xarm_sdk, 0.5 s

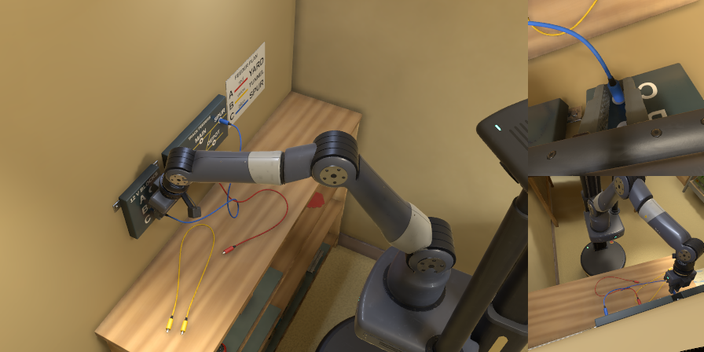R 697 209 208, 40 0 -92, 2 100 1, 20. Base. Camera 75 841 1235, 32 -61 -73, -89 -46 0
arm.set_servo_cartesian([697.3, 209.3, 208.5, 179.2, 23.3, 178.5])
arm.set_gripper_position(151)
base.move(0.0, 0.0, 0.0)

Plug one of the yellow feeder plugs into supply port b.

arm.set_servo_cartesian([690.5, 209.5, 221.2, 179.3, 23.1, 179.0])
arm.set_gripper_position(214)
